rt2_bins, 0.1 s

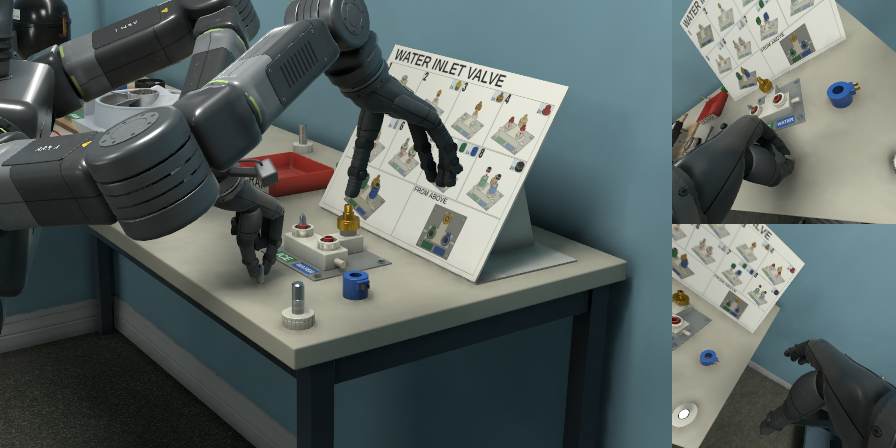R 533 -205 201, 0 0 -100, 92 38 0, 96, tips 15 -12 123, 21 106 124, 4 106 125, -13 107 122, -28 104 102. L 388 -5 25, 0 0 -100, -71 -71 0, 0, tips 15 -37 124, 16 -57 125, 6 -44 72, -10 -40 63, -21 -39 57. Camera 261 -1452 564, 15 94 -31, 99 -16 1

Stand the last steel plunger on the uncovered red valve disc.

0 128 128 128 128 128 128 0 128 128 128 128 128 128 128 128 128 128 128 128 128 128 128 134 131 136 128 128 128 254 129 129 128 128 128 128 128 128 128 128 128 128 128 128 127
